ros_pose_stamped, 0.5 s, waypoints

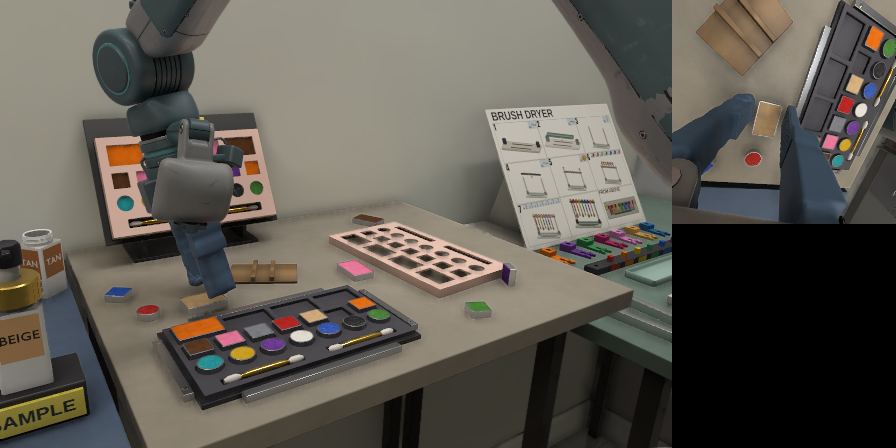R 554 -93 33, -25 -11 -96, -90 39 19, 37. Base. Camera 132 315 291, 51 -80 -31, -84 -55 2
pose: {position: {x: 0.5538, y: -0.0934, z: 0.0327}, orientation: {x: 0.552, y: -0.822, z: -0.022, w: 0.136}}
gripper: {position: 0.0375}
base: {forward: 0.0000, left: 0.0000, turn_left: 0.000}

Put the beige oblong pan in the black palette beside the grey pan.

pose: {position: {x: 0.5539, y: -0.0933, z: 0.0209}, orientation: {x: 0.560, y: -0.818, z: -0.016, w: 0.133}}
